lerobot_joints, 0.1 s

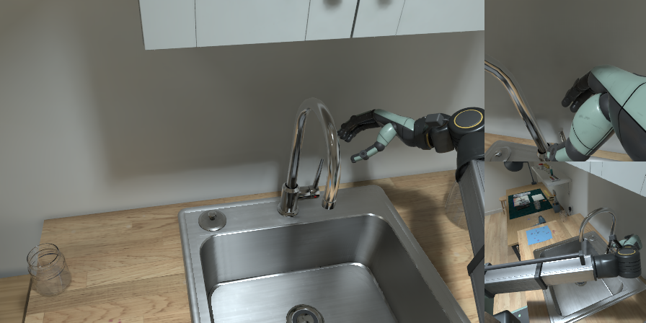R joints 112 98 189 144 60 -71 -14, -55 -801 220, 77 -9 -63, 0 -99 14, 59, tips 15 10 124, 21 83 126, 4 83 125, -12 83 122. Torso joints 621. Camera 340 -130 772, -18 -75 -63, -98 21 3
{"j1.pos": 111.7, "j2.pos": 98.0, "j3.pos": 188.7, "j4.pos": 144.1, "j5.pos": 60.0, "j6.pos": -70.6, "j7.pos": -14.2, "grip.pos": 61, "thumb_x.pos": 15.1, "thumb_y.pos": 9.7, "thumb_z.pos": 124.3, "index_x.pos": 20.8, "index_y.pos": 83.3, "index_z.pos": 125.6, "middle_x.pos": 4.0, "middle_y.pos": 83.3, "middle_z.pos": 125.3, "ring_x.pos": -12.5, "ring_y.pos": 83.4, "ring_z.pos": 121.9, "t1.pos": 621.1}

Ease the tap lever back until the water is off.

{"j1.pos": 113.7, "j2.pos": 99.6, "j3.pos": 170.3, "j4.pos": 126.1, "j5.pos": 61.6, "j6.pos": -71.9, "j7.pos": -15.9, "grip.pos": 62, "thumb_x.pos": 15.3, "thumb_y.pos": 8.8, "thumb_z.pos": 124.3, "index_x.pos": 20.7, "index_y.pos": 83.8, "index_z.pos": 125.6, "middle_x.pos": 4.0, "middle_y.pos": 84.0, "middle_z.pos": 125.3, "ring_x.pos": -12.4, "ring_y.pos": 84.1, "ring_z.pos": 121.8, "t1.pos": 621.1}
